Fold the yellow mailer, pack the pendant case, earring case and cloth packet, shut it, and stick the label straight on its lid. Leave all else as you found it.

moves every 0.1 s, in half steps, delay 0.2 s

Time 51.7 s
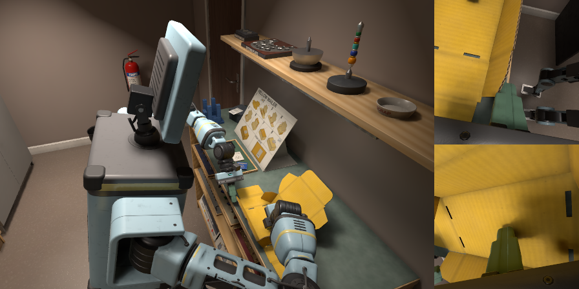C533 R539711422487588546523548415000e533649321 L510706451516577438403500475000e455643544

L538506516
L545510512
L548508501
L550510491
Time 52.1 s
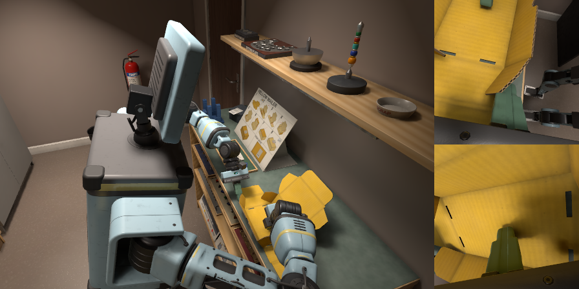C533 R539711422487588546523548415000e533649321 L516705453516576437403500475000e457643543

L541502477e540498478
L532502469
L520500464
L511502459
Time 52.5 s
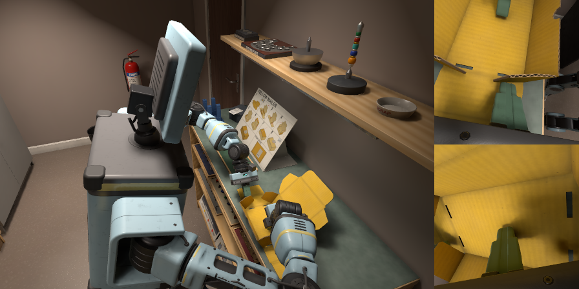C533 R539711422487588546523548415000e533649321 L525706450516577438403500475000e464644539

L501500458
L491500459
L493500479
L511502517
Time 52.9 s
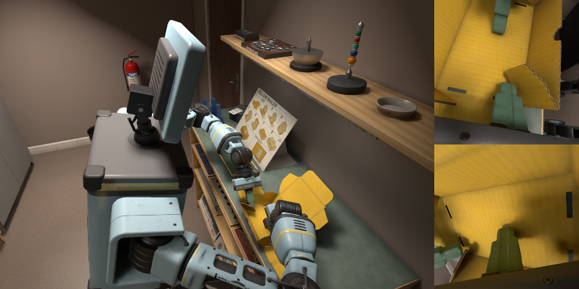C533 R539711422487588546523548415000e533649321 L526706440516577438403500475000e472644534

L523500550
L520494567503500500500e474486522
R499510499 L513488571504500501500
R499490499e504486501 L509488567504500501500
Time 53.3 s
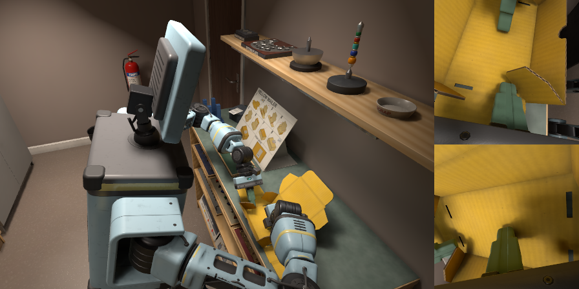C533 R539711422487588546523548415000e533649321 L529705448516577438403500475000e469643536

R499480499 L506490552504500501500
R500482500 L502494526
R499494499
hold
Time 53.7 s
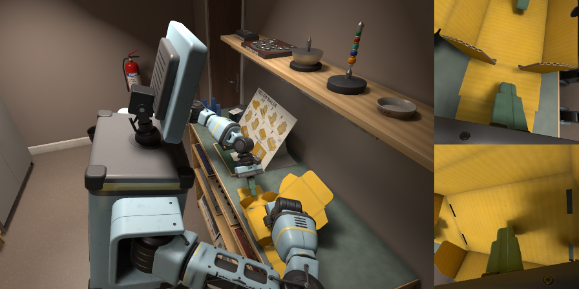C533 R539708422487588545523547415000e534647321 L530703459516579441403500475000e464641540

hold
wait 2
L497504500
R497502500
L499504499
